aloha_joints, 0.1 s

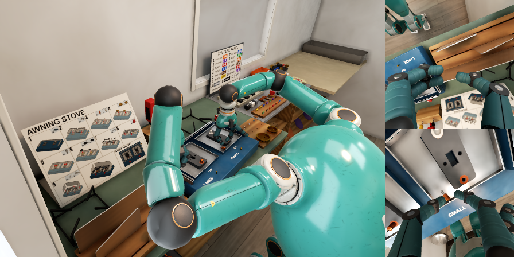R joints 127 38 -75 101 -78 95 19, 429 19 106, -1 -8 -100, -30 -95 8, 59, tips 0 -17 145, 12 16 147, -12 102 130. L joints 144 120 -83 125 -62 109 115, 331 391 224, 0 0 -100, 25 97 0, 20, tips 0 19 129, 12 -18 131, -12 -18 131. Torso joints 347. Base. Camera -137 725 752, 62 -56 -55, -64 -76 5
[2.513, 2.091, -1.453, 2.183, -1.083, 1.911, 2.010, 0.16, 0.000, 0.019, 0.129, 0.012, -0.018, 0.131, -0.012, -0.018, 0.131, 2.214, 0.661, -1.313, 1.771, -1.363, 1.662, 0.334, 0.47, 0.000, -0.017, 0.145, 0.012, 0.016, 0.147, -0.012, 0.102, 0.130, 0.347, 0.000, 0.000, 0.000]

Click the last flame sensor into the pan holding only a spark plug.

[2.513, 2.091, -1.453, 2.183, -1.083, 1.911, 2.009, 0.16, 0.000, 0.019, 0.129, 0.012, -0.019, 0.131, -0.012, -0.019, 0.131, 2.195, 0.684, -1.288, 1.819, -1.388, 1.603, 0.358, 0.47, 0.000, -0.017, 0.145, 0.012, 0.016, 0.147, -0.012, 0.103, 0.129, 0.347, 0.000, 0.000, 0.000]
